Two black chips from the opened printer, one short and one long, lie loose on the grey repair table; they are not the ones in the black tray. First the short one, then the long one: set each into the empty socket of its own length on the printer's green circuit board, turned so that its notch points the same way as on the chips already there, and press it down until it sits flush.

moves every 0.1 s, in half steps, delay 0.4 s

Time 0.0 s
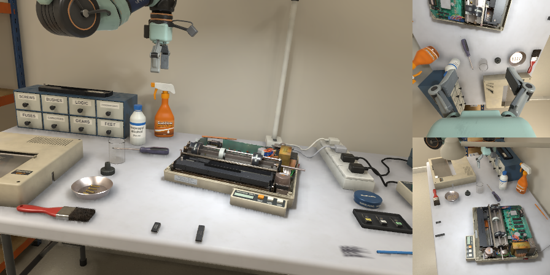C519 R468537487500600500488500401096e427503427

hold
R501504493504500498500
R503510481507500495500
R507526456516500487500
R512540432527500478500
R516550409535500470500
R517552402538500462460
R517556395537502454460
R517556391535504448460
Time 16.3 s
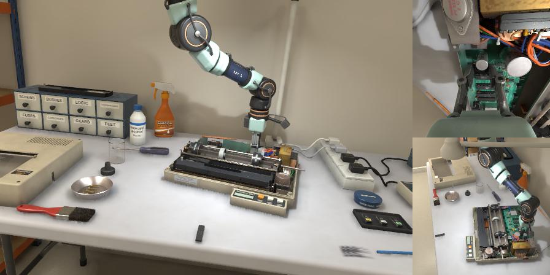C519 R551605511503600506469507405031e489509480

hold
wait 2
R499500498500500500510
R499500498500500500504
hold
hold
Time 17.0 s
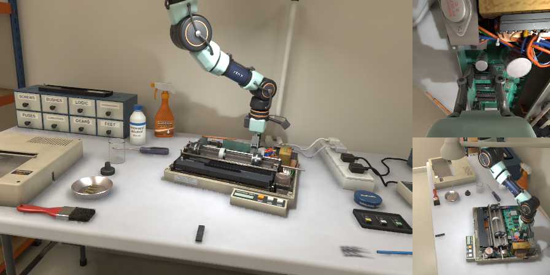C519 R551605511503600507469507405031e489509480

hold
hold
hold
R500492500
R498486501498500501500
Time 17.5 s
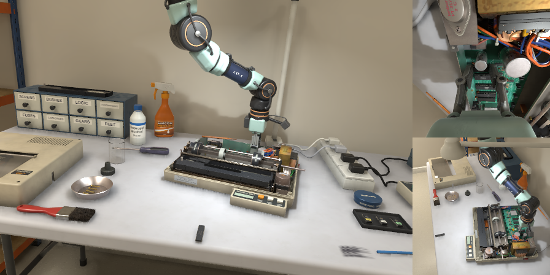C519 R551605510503600507468507405036e489509480

R496488502493500503500
R497496503487498505500
R500500504
R501500502494500502500
hold
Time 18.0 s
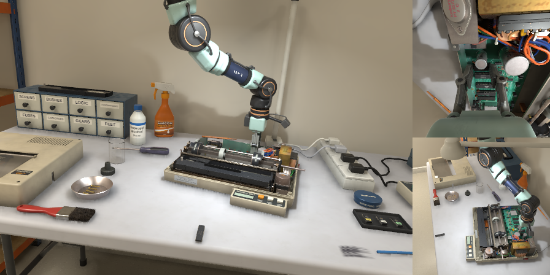C519 R551604510502600506468507405036e488509480

R501500502500500500477
hold
hold
hold
hold
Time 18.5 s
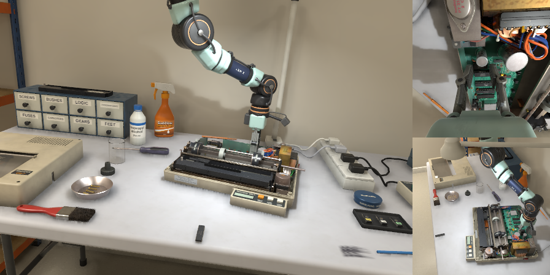C519 R550603511500600499469499405035e490508482

hold
hold
R500504500
R498508501
R497510499
R497508497
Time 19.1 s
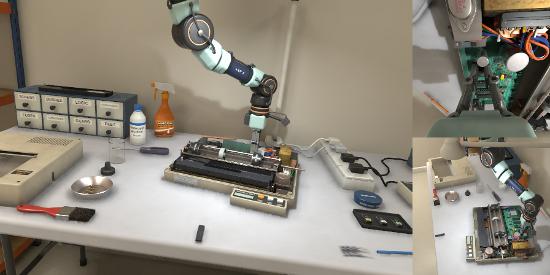C519 R550603511500600500469500405012e490508482

R494512496
R491516495
R489520494
R486526493
R484528492
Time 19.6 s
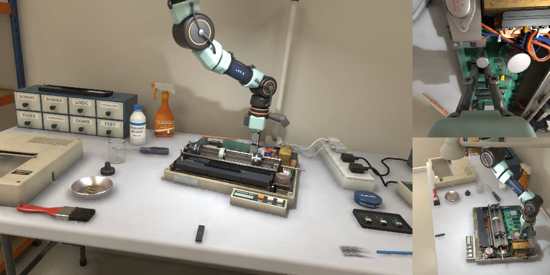C519 R550604511500600500469500405012e491508482

R484530492
hold
hold
R488522492
R491514495
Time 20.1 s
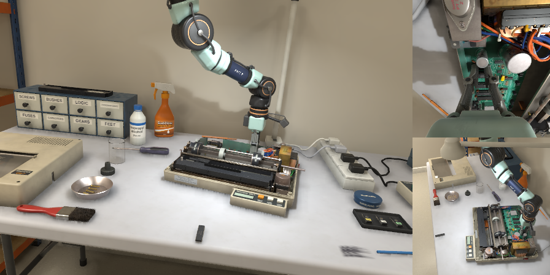C519 R550605511501600500469501405013e490508482

R497502497
R500492500
R501480497
R504470498502502499500
R500460494503508492500
R496450491506516482516
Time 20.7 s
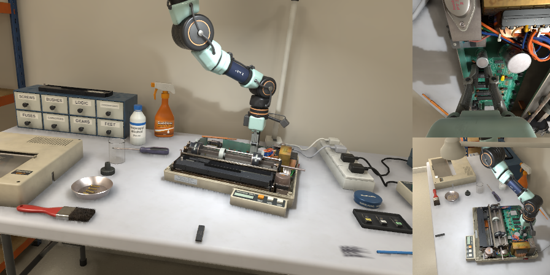C519 R550604511500600500469500405012e490508482

R495448487511526474500
R496450484514534466500
R496454480519536464500
R494460476521536463500
R493462473526536463500
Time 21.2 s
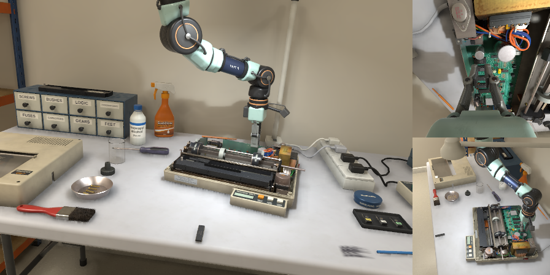C519 R550594509508600503462506408018e482511478

R492466471526534465500
R490470465529532466500
R488476462527530467500
R489482463525524472500
R491488469521518478500
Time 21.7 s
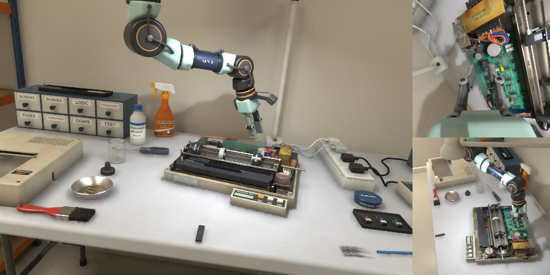C519 R549583504540591513442536427028e459513467

R494492476515514485500
R493498483509508490500
R499498492504504494500
R498500496
hold
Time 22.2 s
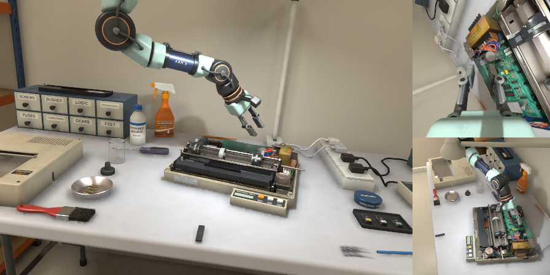C519 R546579495563575520440563451028e441511461

hold
hold
B499504500
B499509500
B499510500
hold
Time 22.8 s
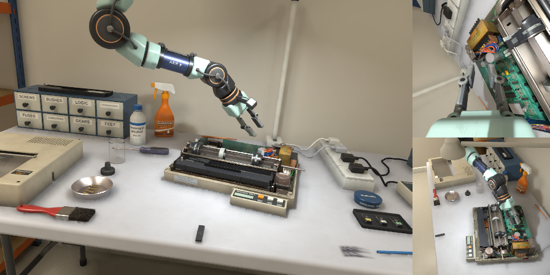C519 R545578494566573520441566454028e438510461

hold
hold
hold
hold
R495500487500502500500
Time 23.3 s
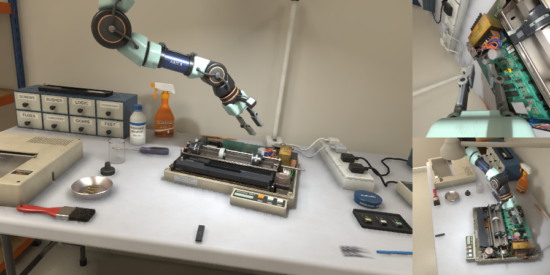C519 R545578497566573520441566454028e438510464

R487500469501504502500
R475500437499510503500
R466502408494516500500
R457502388485524500500
R452502377477530501500
R453500372476532504500
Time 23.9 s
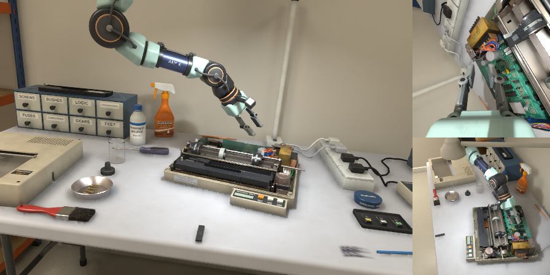C519 R544578494566573519440566455028e436509465

R452500371476534506500
R450500367476534506500
R450500367477534507500
R448500366479536511500
R447500364483536516500
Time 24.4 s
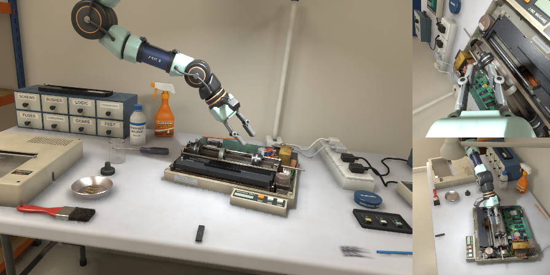C519 R534578467566575497430560460028e425505475

R447502368495534530500
R447504370511532541500
R449506374525528548500
R449514385533524547500
R457532403537522541500
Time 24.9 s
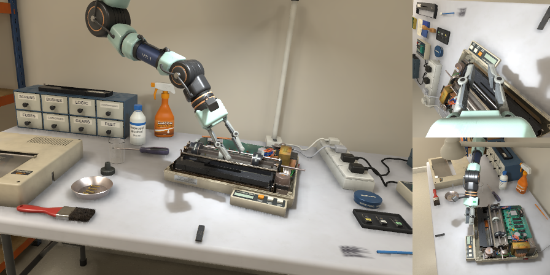C519 R521578434555577467416548473028e430505493

R463552418539520536500
R475566445535516526500
R483570466531512522500
R493562488521508513500
R497550493510506509500
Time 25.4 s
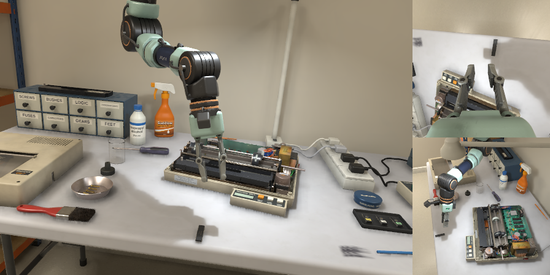C519 R508582405517596478402517500028e456513480

R498534501
R500520500
R500508500
R500504500
R502502499
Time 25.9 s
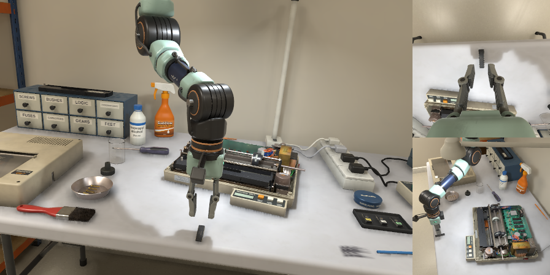C519 R504598396500600500401500512028e469512459

hold
hold
hold
hold
R500512500502500499500
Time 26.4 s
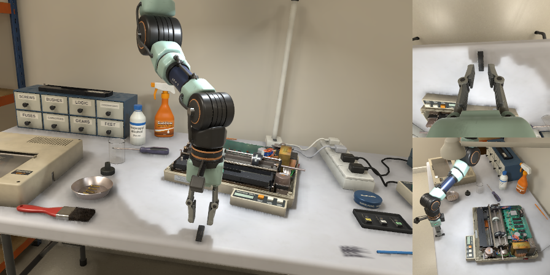C519 R504601397500600500401500512028e470512458

R500524500
R500530500
R499532503499500498500
R500524500
R499514498
R502506499
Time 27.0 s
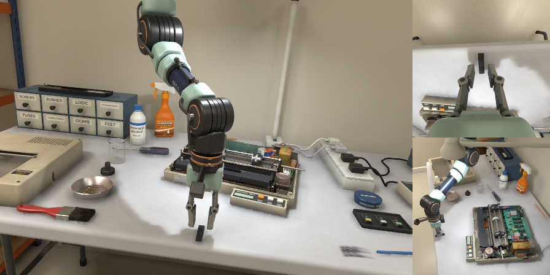C519 R504605396500600501401500512028e471512456

hold
R500500500
R500500500500500500482
hold
R500500500
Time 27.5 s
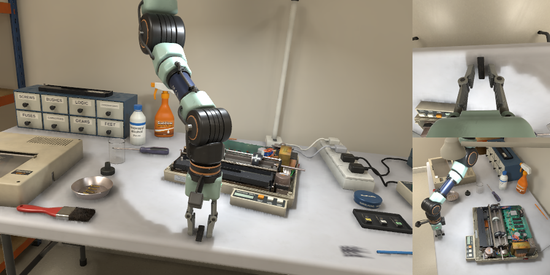C519 R504609396501600500401501512028e472511453

hold
R500500500500500500494
hold
R500500500500498500494
hold
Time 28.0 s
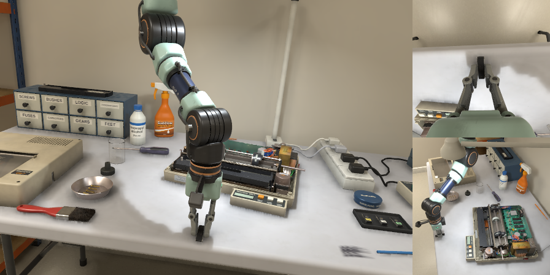C519 R504609396501600500401501512015e472511453

R500500500500500500500
hold
hold
R501486502
R500470506497500499500
R501442513489502494500
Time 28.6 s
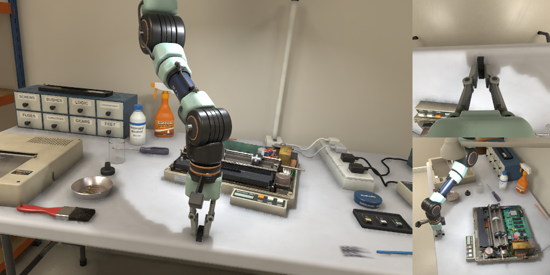C519 R504609396501600500401501512014e472511453

R504418520479502487500
R506398534467504479500
R509394548460504471500
R513408573459504465500
R517428593462502457500
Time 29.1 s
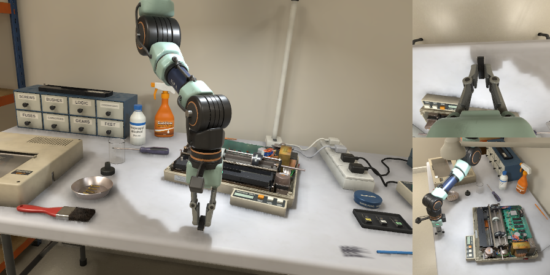C519 R505600398504600495401504512014e469512460

R520456609471500452500
R521476621481498449500
R523490627499496451500
R523496631514492457500
R524500633529490466500
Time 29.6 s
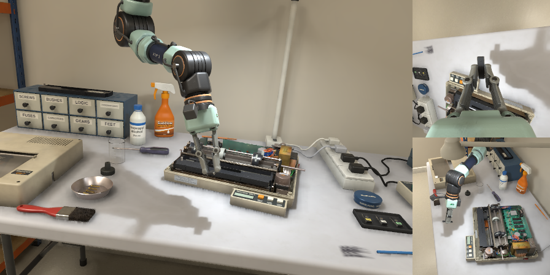C519 R508578415529588463407535509014e447510491

R522500634539488475500
R521500639547486482500
R521500639552484489500
R520502635550486505500
R517504632546488522500
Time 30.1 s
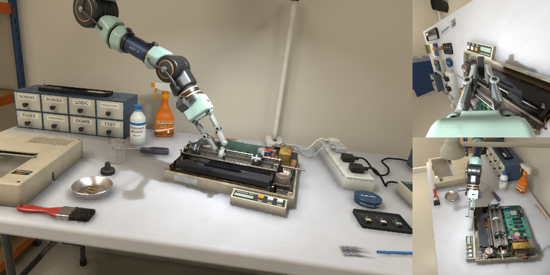C519 R513576446559575470424564511014e419499495

R514504626536492539500
R514504631528494551500
R512506627513496557500
R511512623503498558500
R509528609493502551500
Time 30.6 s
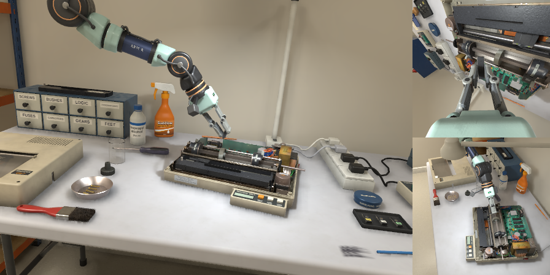C519 R518576479558581507421554528014e413499466

R508546590488502544500
R506560565487502536500
R504562540487502527500
R500556515491502515500
R499548507
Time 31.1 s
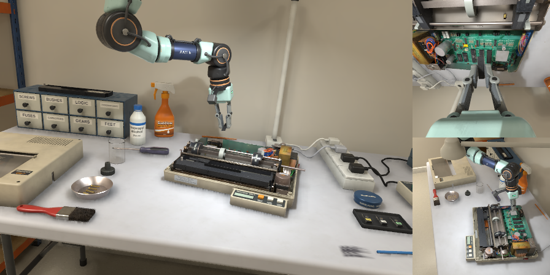C519 R521581508518598511406513531014e444511460

R499532503
R500516500
R502508499
R500504500501500502500
R500502500
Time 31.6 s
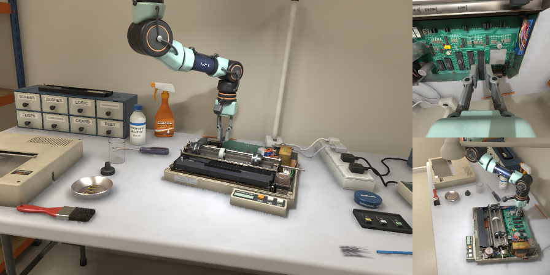C519 R522595516501600503405500532014e462513471

R500500500500500500500
hold
hold
hold
R502512506
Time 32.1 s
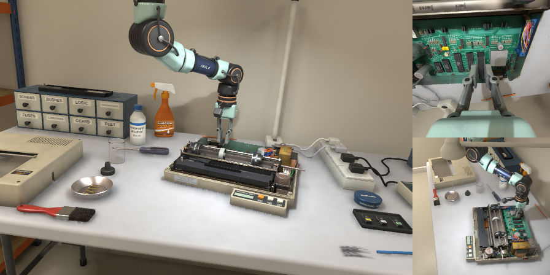C519 R522597516501600504405500531014e463513472

R504522509
R504528509
R502530504
R500524500
R500514500
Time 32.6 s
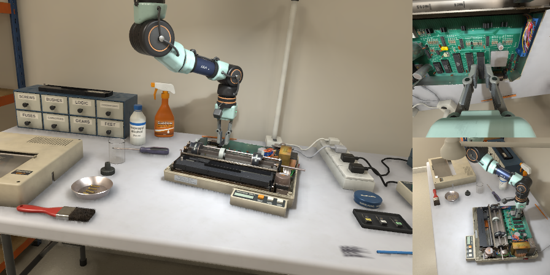C519 R522598517501600503405500532014e463513472

R500506500
hold
R500500500
hold
hold
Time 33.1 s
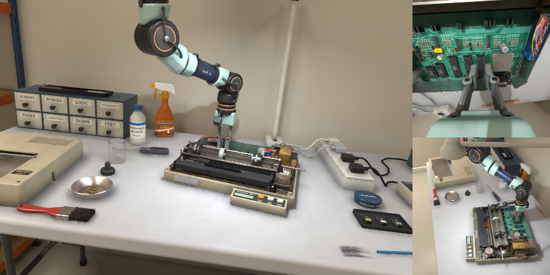C519 R523604517501600503405500532014e466513474

R503502501
R503504501
R503504501
hold
R499504503
R497504503
R495504504
R493504503
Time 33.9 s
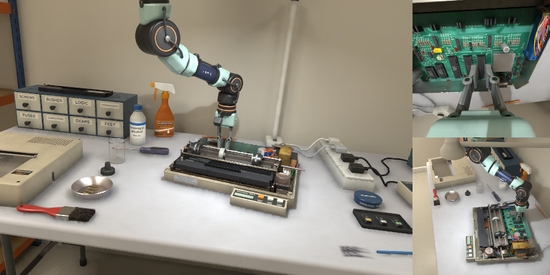C519 R523604517501600503405500532014e467513475

hold
R496502502
R501502502
R506502500
R504504498
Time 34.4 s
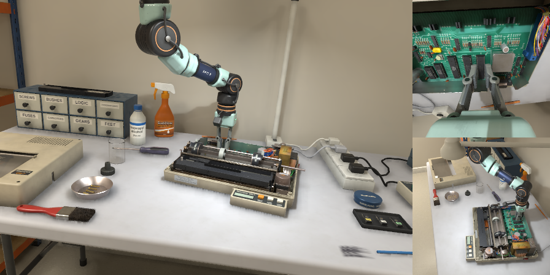C519 R523605518501600503405500531014e467513475

R500504496
R498506496
hold
hold
R499500498
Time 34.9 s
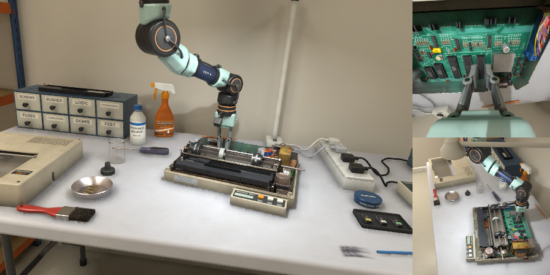C519 R523605518501600504405500531014e467513475

R499494498
hold
hold
hold
hold
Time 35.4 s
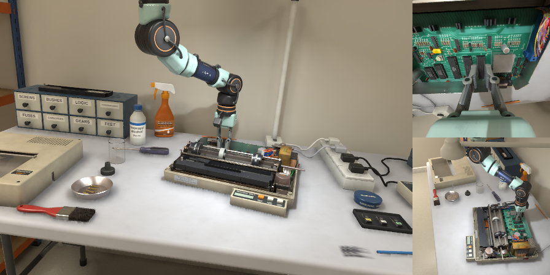C519 R523605517501600504405500532014e467513474

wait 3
R499502503
R499504503
hold
hold
R503504501
R504504500
R506504500
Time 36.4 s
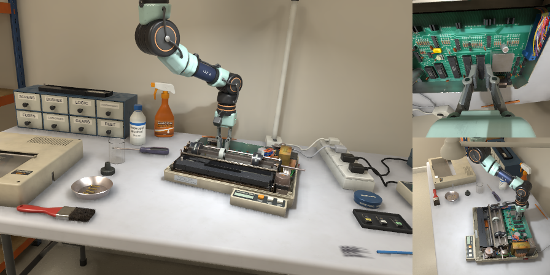C519 R523604518501600503405500532014e467513475

R508504499
hold
R506502500
R500502500
R494502500
R496502500
